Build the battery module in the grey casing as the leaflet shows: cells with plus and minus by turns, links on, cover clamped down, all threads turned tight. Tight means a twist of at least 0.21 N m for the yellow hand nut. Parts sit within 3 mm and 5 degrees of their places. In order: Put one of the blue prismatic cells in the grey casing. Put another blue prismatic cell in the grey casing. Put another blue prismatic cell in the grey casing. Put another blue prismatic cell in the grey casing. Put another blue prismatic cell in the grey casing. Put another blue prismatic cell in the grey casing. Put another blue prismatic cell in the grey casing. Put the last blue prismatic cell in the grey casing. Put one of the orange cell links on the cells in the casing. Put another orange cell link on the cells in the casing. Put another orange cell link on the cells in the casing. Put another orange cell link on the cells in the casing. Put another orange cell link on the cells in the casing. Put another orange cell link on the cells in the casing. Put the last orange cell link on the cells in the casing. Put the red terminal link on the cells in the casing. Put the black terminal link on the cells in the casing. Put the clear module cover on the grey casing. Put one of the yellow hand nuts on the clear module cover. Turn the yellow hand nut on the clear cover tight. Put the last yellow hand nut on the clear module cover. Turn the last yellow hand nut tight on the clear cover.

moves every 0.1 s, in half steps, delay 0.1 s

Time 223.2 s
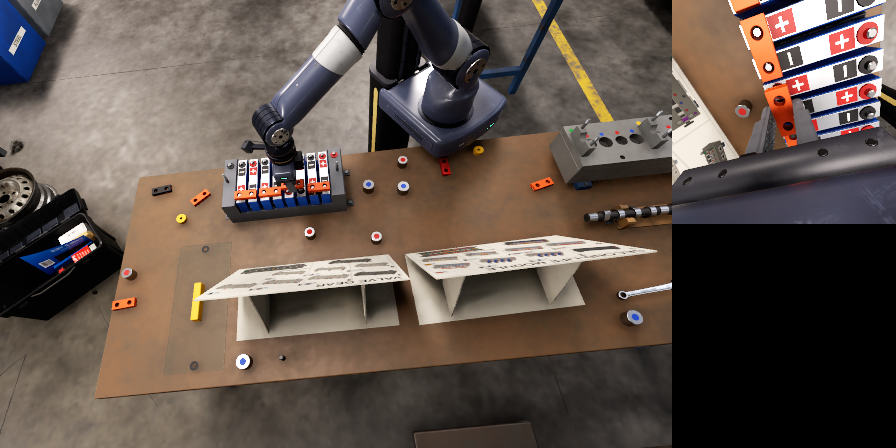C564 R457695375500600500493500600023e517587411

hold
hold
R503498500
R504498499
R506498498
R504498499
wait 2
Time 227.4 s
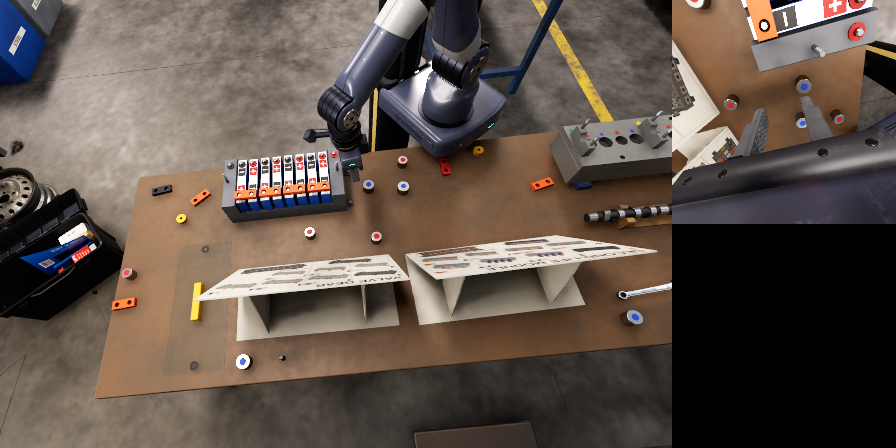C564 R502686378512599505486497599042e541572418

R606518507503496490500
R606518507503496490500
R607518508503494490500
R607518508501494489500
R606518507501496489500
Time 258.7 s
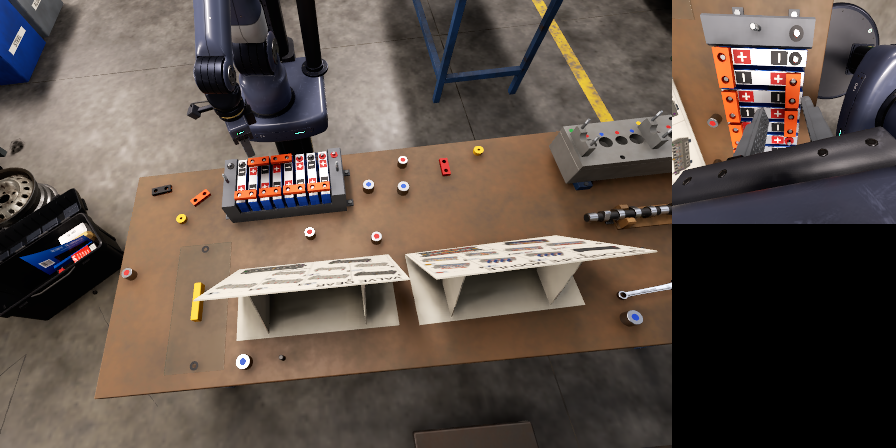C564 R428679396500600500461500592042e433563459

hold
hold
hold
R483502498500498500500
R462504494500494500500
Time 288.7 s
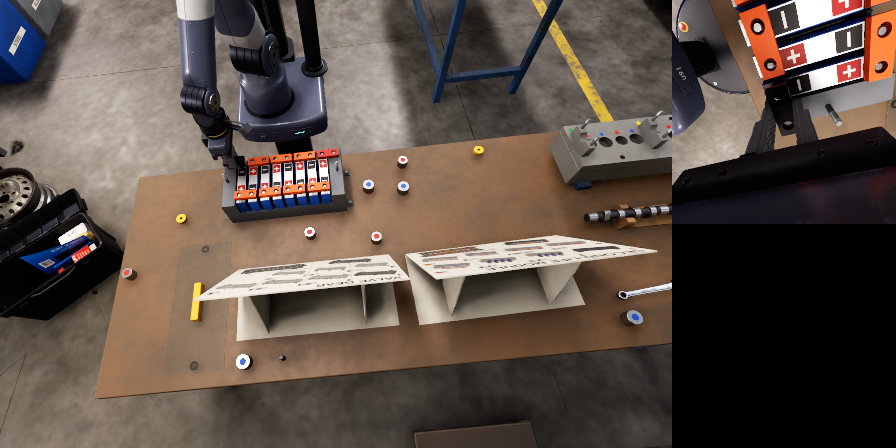C564 R413697399499600500509500400023e427566442

R500512500
R500510503
R498508501
R500504500
hold
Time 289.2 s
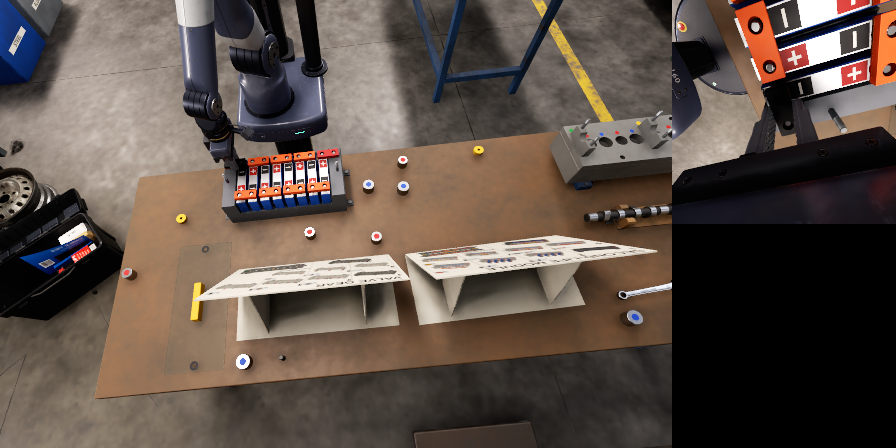C564 R413700399499600500509500400023e425567438

hold
R498500501500500500519
hold
hold
hold
hold
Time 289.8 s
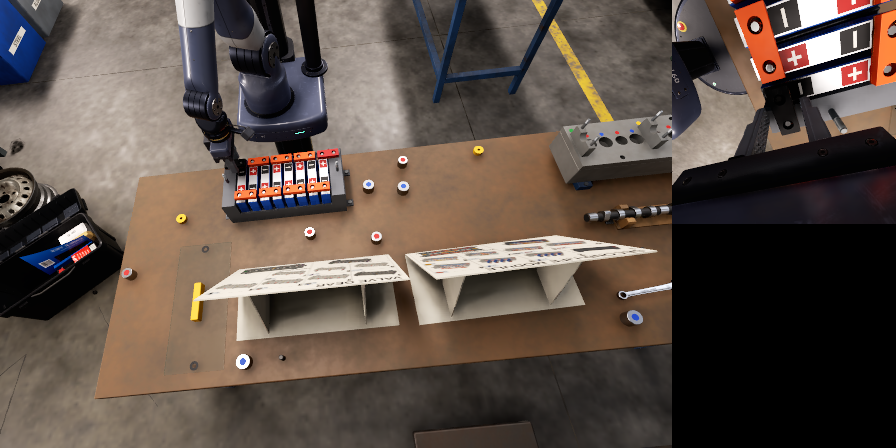C564 R413700399499600500509500400042e425567438

hold
R500482497500500500540
R499464488500500500540
R493450465499500498540
R488442441499500498540
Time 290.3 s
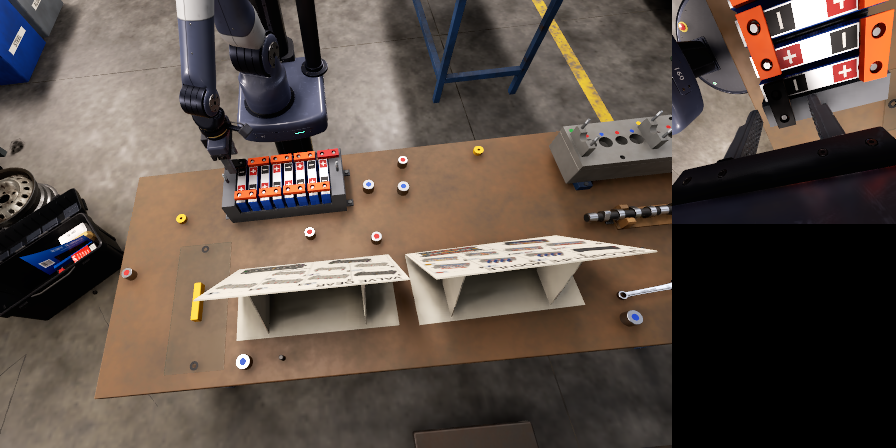C564 R412694397499600500509500400062e427566442

R484446424500500500540
R484456411500500500535
R481472403
R479484400
R476498400
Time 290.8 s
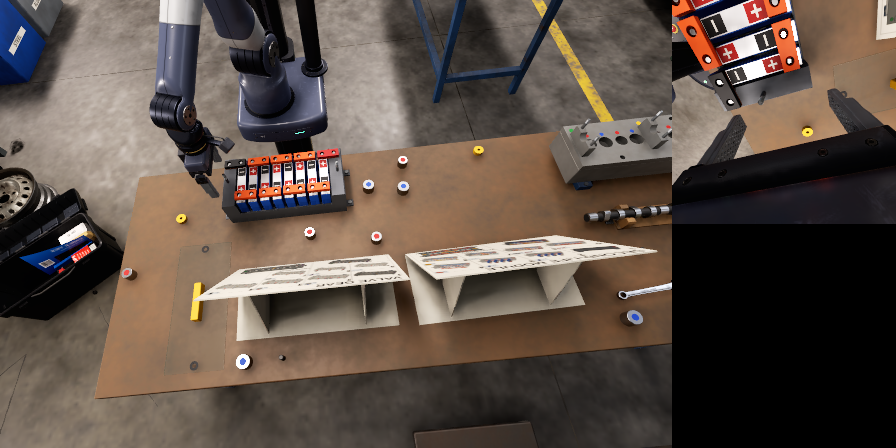C564 R408683374500600500509500400107e426567436

R476510400
R476522403
R475528406
R475532406
R475534406
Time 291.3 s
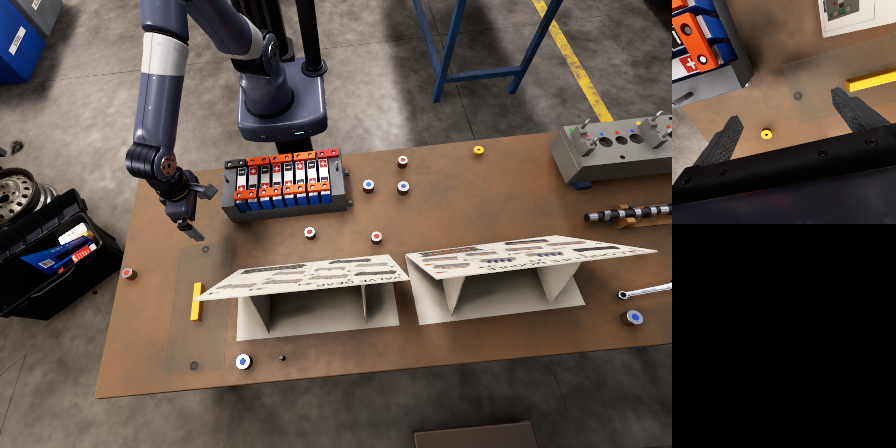C564 R401688346500600500509500400110e420577414

R476534407500502500500
R476532407
R475534406
R476536407497500500500
R479538413
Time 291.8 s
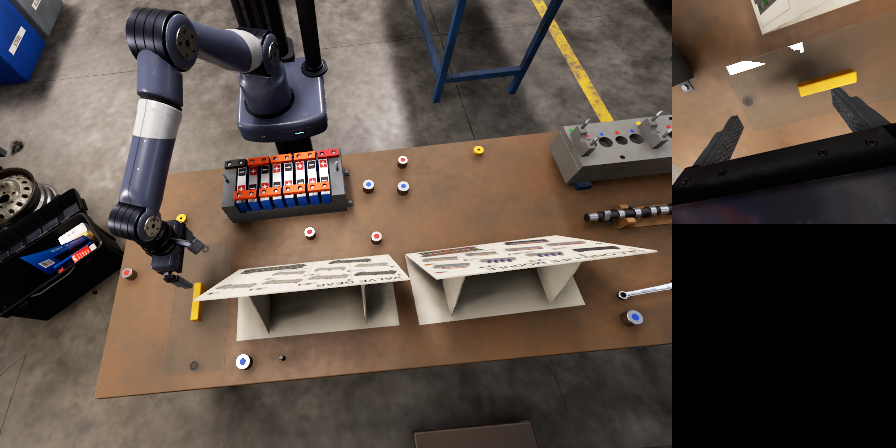C564 R395697322500600501508501400110e414596393

R480540425
R485538448
R492532473
R497516490
hold
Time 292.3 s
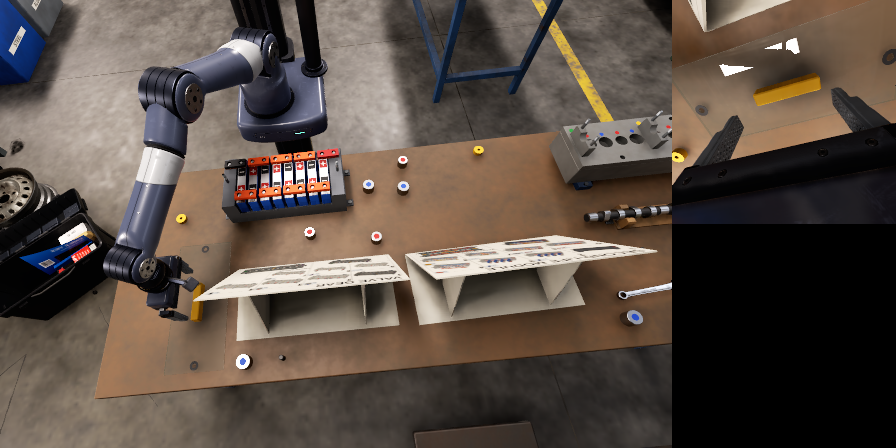C564 R391708305500600500508500400110e411616381

hold
hold
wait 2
R501496504
hold
hold
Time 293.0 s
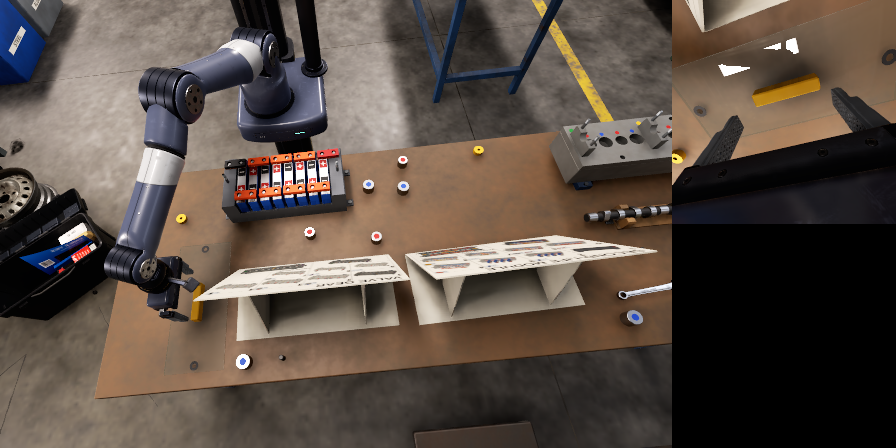C564 R391708305500600500508500400110e411617381

hold
R502518499
R503538498
R505552496500502500500
R504556499
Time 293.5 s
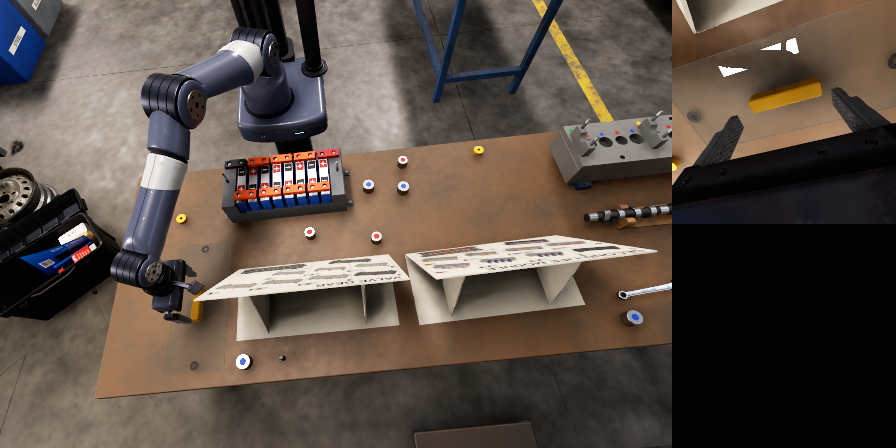C564 R391714304500600500508500400110e411619380

R503550500
R500534500
R498516501
hold
hold
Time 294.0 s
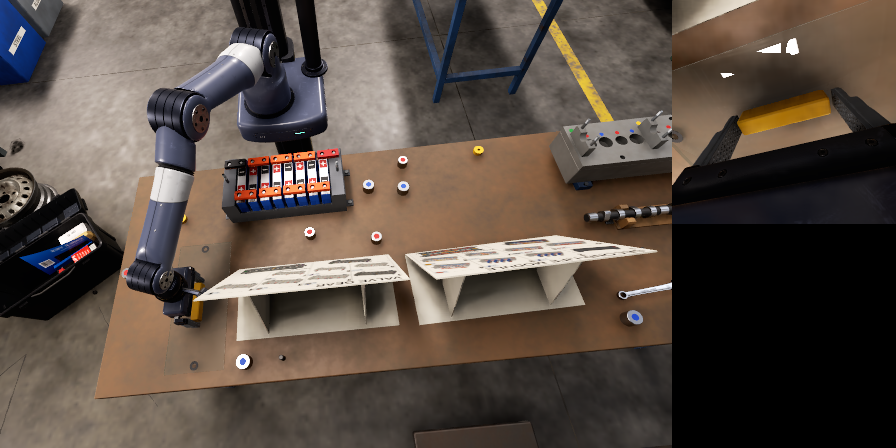C564 R392724304500600500507500400110e411626377

hold
R501498502500500500460
R501498502500500500460
R501498502500500500460
R500498503500500500460
R500498503500500500490
